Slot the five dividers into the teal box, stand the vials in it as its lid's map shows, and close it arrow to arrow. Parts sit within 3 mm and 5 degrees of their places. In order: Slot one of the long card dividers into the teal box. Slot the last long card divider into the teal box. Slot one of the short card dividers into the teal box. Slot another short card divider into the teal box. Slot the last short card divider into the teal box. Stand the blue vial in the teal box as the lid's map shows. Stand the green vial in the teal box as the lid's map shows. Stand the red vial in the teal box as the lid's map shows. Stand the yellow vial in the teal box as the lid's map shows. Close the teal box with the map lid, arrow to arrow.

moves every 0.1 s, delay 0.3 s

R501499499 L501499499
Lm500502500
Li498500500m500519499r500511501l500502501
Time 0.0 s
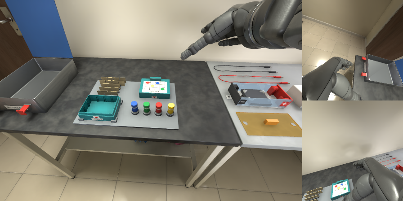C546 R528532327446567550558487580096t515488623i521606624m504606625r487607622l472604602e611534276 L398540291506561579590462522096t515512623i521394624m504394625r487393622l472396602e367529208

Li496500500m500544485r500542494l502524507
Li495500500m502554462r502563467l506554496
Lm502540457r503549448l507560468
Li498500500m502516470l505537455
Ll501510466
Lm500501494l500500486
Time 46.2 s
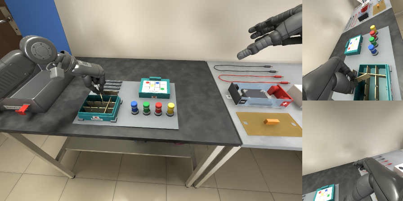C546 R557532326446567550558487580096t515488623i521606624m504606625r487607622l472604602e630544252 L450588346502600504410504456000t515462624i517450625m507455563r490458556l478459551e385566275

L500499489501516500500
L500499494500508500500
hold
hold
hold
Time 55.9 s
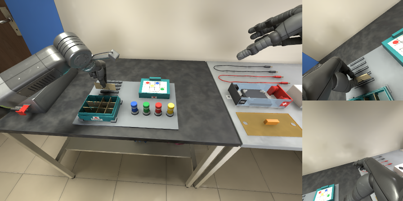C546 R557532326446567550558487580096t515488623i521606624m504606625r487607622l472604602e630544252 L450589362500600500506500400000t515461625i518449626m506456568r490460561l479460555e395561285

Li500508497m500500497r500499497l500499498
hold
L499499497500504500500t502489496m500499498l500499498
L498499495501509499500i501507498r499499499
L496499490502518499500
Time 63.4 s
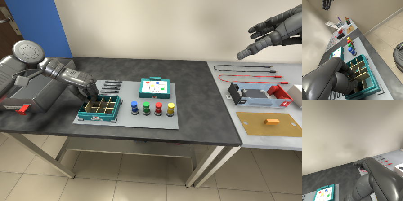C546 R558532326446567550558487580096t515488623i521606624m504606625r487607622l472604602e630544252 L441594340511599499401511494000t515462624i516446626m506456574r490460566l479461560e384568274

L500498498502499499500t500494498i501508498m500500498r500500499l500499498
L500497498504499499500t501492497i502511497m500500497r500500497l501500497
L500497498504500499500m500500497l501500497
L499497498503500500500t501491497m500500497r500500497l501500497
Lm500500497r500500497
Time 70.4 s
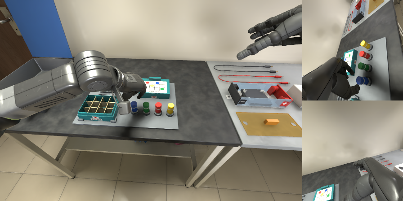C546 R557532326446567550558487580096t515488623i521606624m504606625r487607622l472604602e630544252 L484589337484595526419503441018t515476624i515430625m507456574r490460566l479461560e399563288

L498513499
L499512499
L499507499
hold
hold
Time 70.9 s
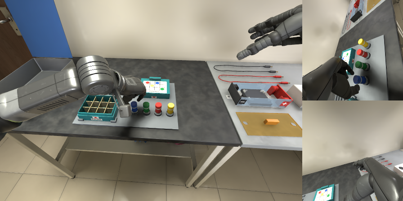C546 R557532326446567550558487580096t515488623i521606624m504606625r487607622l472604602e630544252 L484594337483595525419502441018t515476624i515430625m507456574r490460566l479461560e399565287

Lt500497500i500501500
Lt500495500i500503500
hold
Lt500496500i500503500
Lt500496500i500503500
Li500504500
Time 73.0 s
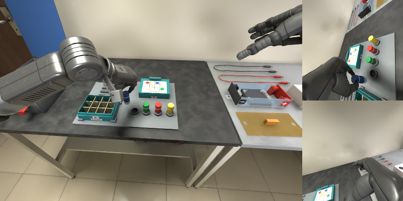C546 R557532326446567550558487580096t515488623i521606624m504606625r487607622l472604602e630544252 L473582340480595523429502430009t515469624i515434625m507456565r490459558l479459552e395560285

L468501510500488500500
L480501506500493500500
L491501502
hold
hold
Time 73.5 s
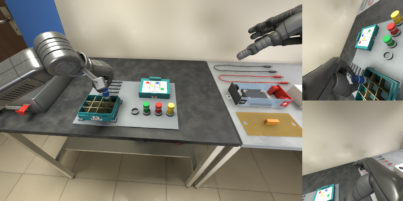C546 R558532326446567550558487580096t515488623i521606624m504606625r487607622l472604602e630544252 L454583346475595518447502415009t516469624i515434625m507455563r490458556l478458551e388559279

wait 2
L500504499501499499500
L499511498
L499520498501500499500
L499524499
L499521499
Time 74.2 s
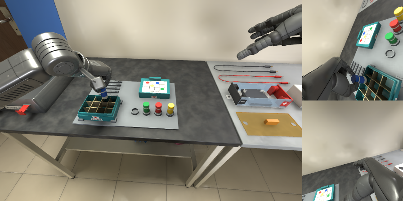C546 R557532326446567550558487580096t515488623i521606624m504606625r487607622l472604602e630544252 L453585347476595518448503415009t516469624i515434625m507455563r490458556l478458551e387560278

L499514499
L500506499
hold
hold
hold
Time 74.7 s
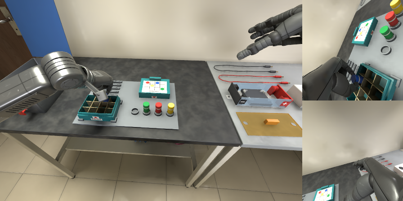C546 R557532326446567550558487580096t515488623i521606624m504606625r487607622l472604602e630544252 L453593347476595519447504415009t516469624i515434625m507455563r490458556l478458551e386564277

Lt501493498i501508498r500499500
Lt500498499i500503499
Lt500501500i500499500r500501500
Lt500501500i500498500r500501500
Lt500501500i500498500
Lt500502500i500498500
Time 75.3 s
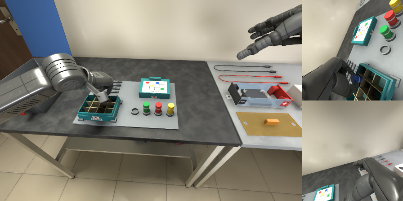C546 R557532326446567550558487580096t515488623i521606624m504606625r487607622l472604602e630544252 L453594347476595519447504415012t515471624i515433625m507455563r490458556l478458551e386564277

Lt500503500i500497500
Lt500504500i500499500m500501503r500501502l500501501
L499498499i500499500m500501507r500502503l501503503
L499494499t500503500m500502507r500501506l501502505
L501489498m499500506l500501503
L510487497500503500500m499500505r500500503l500500502
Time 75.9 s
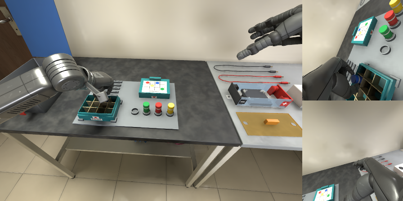C546 R557532326446567550558487580096t515488623i521606624m504606625r487607622l472604602e630544252 L453594347476595519447504415017t515475624i515430625m507456566r490460558l478460552e386564277

L521490494500507500500m500500502r500500502l500500502
L537494490500512500500m500500502r500500502
L549497487500515500500r500500502l501500502e521498519
L557498485500518501500r500500502l501500502
L559498484500519501500r500500502
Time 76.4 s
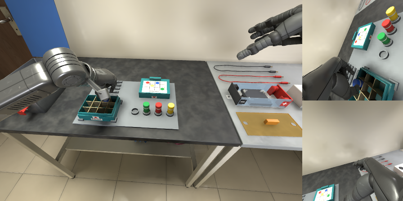C546 R557532326446567550558487580096t515488623i521606624m504606625r487607622l472604602e630544252 L461590345478595520440503420018t515477624i515429625m506457573r490460564l478461557e389563280

L557499484500518500500l500500501
L553499485500517500500
L540499489500513500500
L527499492500509500500
L512499496
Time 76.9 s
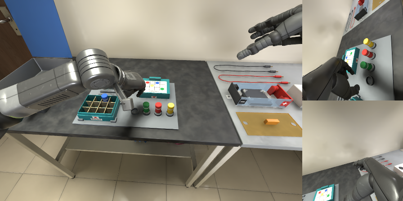C546 R557532326446567550558487580096t515488623i521606624m504606625r487607622l472604602e630544252 L491589337484595526418502443019t515477624i515429625m506457574r490460566l478461559e403563290

L504499498
hold
L499499499
hold
L498502499
L498507498500501499500
L498511498
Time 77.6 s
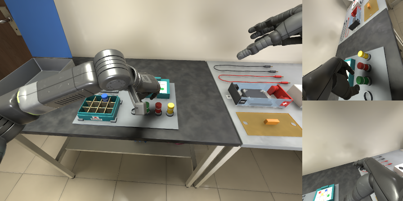C546 R557532326446567550558487580096t515488623i521606624m504606625r487607622l472604602e630544252 L496589336486595527415502448019t515477624i515429625m506457574r490460566l478461559e408564293

L498512499
L499509499e497502498
hold
hold
hold
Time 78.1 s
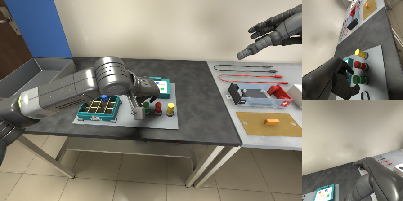C546 R557532326446567550558487580096t515488623i521606624m504606625r487607622l472604602e630544251 L496594336487595527414503448019t515477624i515429625m506457574r490460566l478461559e407566292

hold
Lt500496500i500505500
hold
Li500505500
Lt500497501i500505500
Li500505500
Lt500499500i500501500
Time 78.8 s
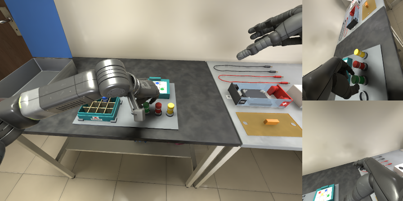C546 R557532326446567550558487580096t515488623i521606624m504606625r487607622l472604602e630544252 L496595336487595527414503448013t515473624i515433625m506457574r490460566l478461559e407566292

Lt500496499i500504499r500500499
Lt500492497i501508497m500500498r500500497l501499498
Lt501489497i502512496m500500497
Lm500500497r500500497l501500497
L499495499t501489497m500500497r500500497l500500498
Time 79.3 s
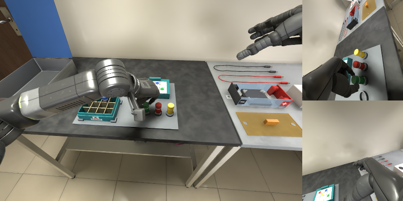C546 R557532326446567550558487580096t515488623i521606624m504606625r487607622l472604602e630544252 L496594336487595527414503448011t515472624i515436626m506457574r490460566l478461559e407566292

L499489499m500500497r500500497l500500498
L497479499500499500500m500500497r500500497l500500498
L492471498500498500500
L482470496500494500500m500500497r500499497l500499498
L468477494500490500500
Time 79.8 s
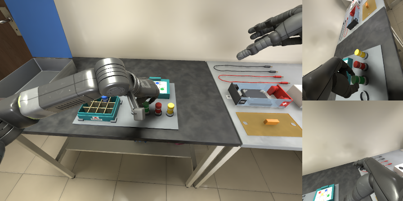C546 R557532326446567550558487580096t515488623i521606624m504606625r487607622l472604602e630544252 L496592336487595527414503448010t515472624i516437625m506457569r490460561l479460555e407564292

L455486493500486500500m500500497r500499498l500499498
L447493492500483500500
L445498491500482500500m500499498r500499499l500499498
L447500491500483501500e467497474
L456501492500486501500e473496477
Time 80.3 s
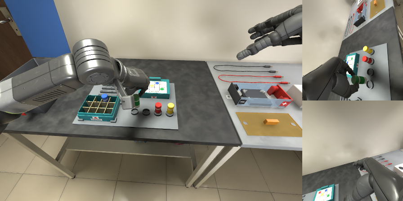C546 R557532326446567550558487580096t515488623i521606624m504606625r487607622l472604602e630544252 L482582334483595525423503436010t515472624i516437625m506457565r490459557l478459552e397560287

L470501495500490500500t501489497m500499499r499499499
L483502497500494500500
hold
hold
L500499499
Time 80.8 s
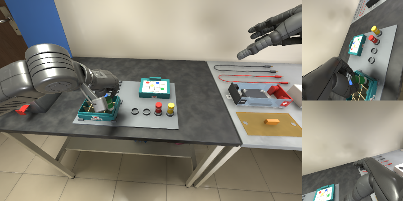C546 R557532326446567550558487580096t515488623i521606624m504606625r487607622l472604602e630544252 L461582331478595521440503420011t515472624i516437625m506455563r490458556l478458551e385559277

hold
hold
L500504499499500500500
L500511500
L500520500
L500524499
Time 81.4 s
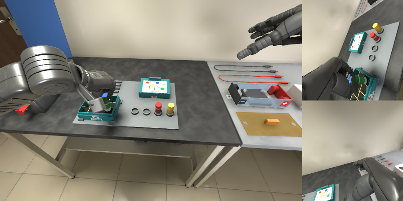C546 R557532326446567550558487580096t515488623i521606624m504606625r487607622l472604602e630544252 L460583330477595520441503419011t515472624i516437625m506455562r490458556l478458551e385559277

L500521499
L499515499
L499507499
hold
hold
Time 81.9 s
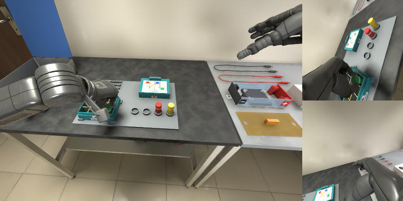C546 R557532326446567550558487580096t515488623i521606624m504606625r487607622l472604602e630544252 L460593331477595519441502419011t515472624i516437625m506455562r490458556l478458551e385564275

Lt502491498i501508498
Lt500497499i500503499
Lt500501500i500499500
Lt500501500i500499500
Lt500502500i500498500
Lt500502500i500498500
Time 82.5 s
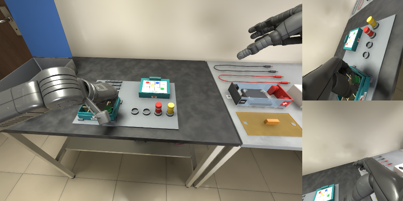C546 R557532326446567550558487580096t515488623i521606624m504606625r487607622l472604602e630544252 L460593330477595519441502419013t515473624i515435625m506455562r490458556l478458551e384564275

Lt500503500i500497500
Lt500502500i500497500m500501503r500501502l500501502
Li500497500m500502507r500501504l500501503
Lm500502507r501503505l501502506
L500498499m500500507r500501506l501501504
L500493499m500500502l500500503
L501487499m500500502r500499503l500500502
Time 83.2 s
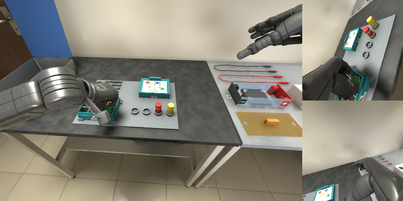C546 R557532326446567550558487580096t515488623i521606624m504606625r487607622l472604602e630544252 L460593330477595519441502419017t515476624i515430625m506457569r490459560l478460554e384564275

L505484500500502500500m500500502r500500502
L512485500500504500500r500500502l501500501
L526489502500508501500m500499502l501500501
L541493503500512500500
L552497504500515500500l500501501e532498527
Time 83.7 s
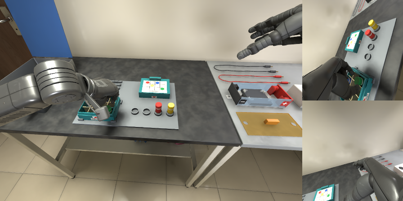C546 R557532326446567550558487580096t515488623i521606624m504606625r487607622l472604602e630544252 L462589331477595520439502420018t515476624i515430625m506457573r490460565l478460558e386562277

L555499504500516500500
L556499504501517500500
L556500504501517499500
L553500504500516499500
L548501503500515500500
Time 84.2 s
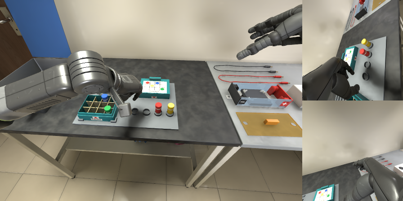C546 R557532326446567550558487580096t515488623i521606624m504606625r487607622l472604602e630544252 L486587333482595524422501437018t515476624i515430625m507456574r490460566l478461559e402562290

L534503502501511500500
L520505501501506499500
L507504500
L501501499500501499500
L499499499
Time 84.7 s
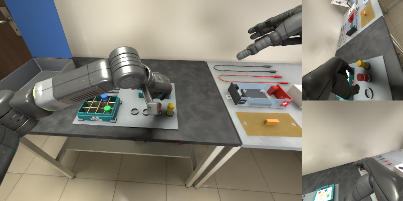C546 R557532326446567550558487580096t515488623i521606624m504606625r487607622l472604602e630544252 L507589335488595528411502455018t515476624i515430625m507456574r490460566l478461559e416563297

hold
hold
L499503500
L499508500e498502499
L498512500
L498511499
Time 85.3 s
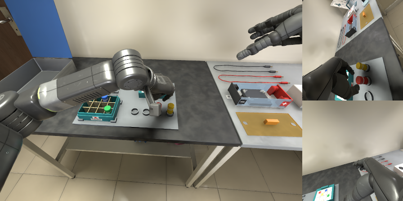C546 R557532326446567550558487580096t515488623i521606624m504606625r487607622l472604602e630544252 L508590335489595528410502456018t515476624i515430625m507456574r490460566l478461559e417564297

L499507498
hold
hold
hold
Lt500496500i500504500
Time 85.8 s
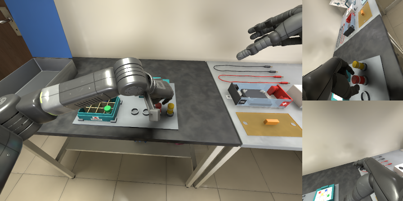C546 R557532326446567550558487580096t515488623i521606624m504606625r487607622l472604602e630544252 L508594335489595528410502456018t515476624i515430625m507456574r490460566l478461559e416566296

hold
Li500504500
Lt500497500i500504500
Li500504500
Lt500501500i499500500
Lt500497499i500504499m500500499r500500499
Lt501492498i501508497m500500497r500500497l501499498
Lt501489497i502510497
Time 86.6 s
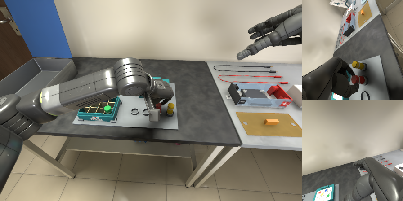C546 R557532326446567550558487580096t515488623i521606624m504606625r487607622l472604602e630544252 L508594335489595528410502456012t515472624i515435626m507456574r490460566l478461559e416566296

Lm500500497r500500497l501499497
L499495500i501509498m500500497r500500497
L499487500m500500497l500500498
L496475500501498500500m500500497r500500497l500500498
L490462500500497500500m500500497l500500498
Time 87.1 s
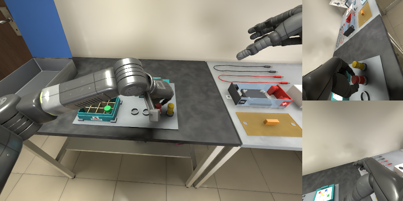C546 R557532326446567550558487580096t515488623i521606624m504606625r487607622l472604602e630544252 L508594335489595528410502456010t515471624i516436625m507456570r490460562l479460556e416565296

L480460502500494500500
L469468504500492500500m500500497r500499497l500499498
L457482507500488500500
L447491509500486500500e466495484
L440498510500484500500m500499498r500499499l500499498e462498480
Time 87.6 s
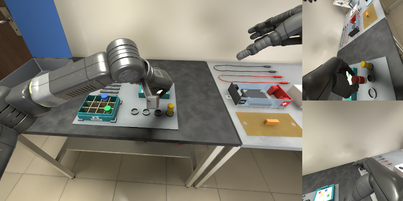C546 R557532326446567550558487580096t515488623i521606624m504606625r487607622l472604602e630544252 L503581336487595528413502451010t515471624i515436625m507456566r490460559l479460554e413558296

L438499510500483500500e463499478
L439499510500482500500e465501477
L439499511500482500500t500490498r499499499
L438499511500483500500
L438499510500483500500
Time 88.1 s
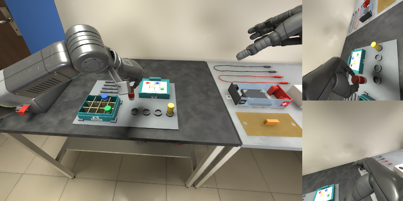C546 R557532326446567550558487580096t515488623i521606624m504606625r487607622l472604602e630544251 L476578341481595524428503431011t515471624i515436625m507455563r490458556l478458551e396557286

L441501510500484500500
L446505509500485500500
L458509507500488501500
L475512504500493501500
L490510501
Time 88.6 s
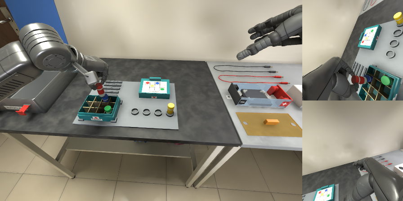C546 R558532326446567550558487580096t515488623i521606624m504606625r487607622l472604602e630544252 L447578346476595517450503413010t515471624i515436625m507455563r490458556l478458550e383558275

L497506500500499500500
hold
hold
hold
hold
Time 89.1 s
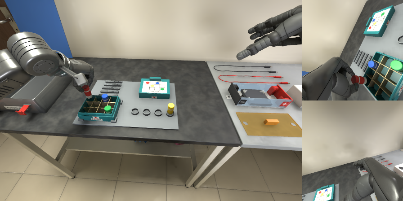C546 R558532326446567550558487580096t515488623i521606624m504606625r487607622l472604602e630544252 L437583348474595515459503409010t515471624i515436625m507455563r490458556l478458550e381560272

hold
L501498499
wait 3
L500504499e499499499
L500511499500500499500e498501497
L499519499
L499524499
